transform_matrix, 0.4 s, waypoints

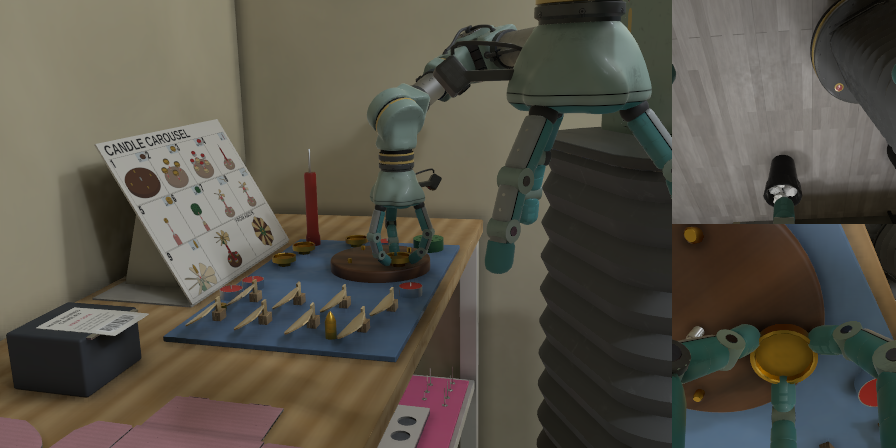R 320 -406 48, 0 0 -100, 0 100 0, 37, tips 0 -26 146, 22 14 145, -24 13 146. L 347 290 255, 0 0 -100, 0 -100 0, 142, tips 0 82 147, 71 -41 147, -71 -41 147. Base. Camera 590 781 389, -13 -96 -23, -99 15 -4
right matrix: -1.000 0.001 0.003 0.320 0.001 1.000 -0.004 -0.406 -0.003 -0.004 -1.000 0.048; gripper: 0.037; thumb: 0.000 -0.026 0.146; index: 0.022 0.014 0.145; middle: -0.024 0.013 0.146
left matrix: 1.000 0.001 -0.001 0.347 0.001 -1.000 -0.002 0.290 -0.001 0.002 -1.000 0.255; gripper: 0.142; thumb: 0.000 0.082 0.147; index: 0.071 -0.041 0.147; middle: -0.071 -0.041 0.147
base: 0.000 0.000 0.000

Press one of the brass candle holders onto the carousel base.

right matrix: -1.000 0.000 0.000 0.320 0.000 1.000 -0.002 -0.406 0.000 -0.002 -1.000 0.051; gripper: 0.023; thumb: 0.000 0.005 0.129; index: -0.015 -0.009 0.118; middle: 0.015 -0.009 0.118
left matrix: 1.000 0.000 -0.002 0.348 0.000 -1.000 -0.001 0.289 -0.002 0.001 -1.000 0.255
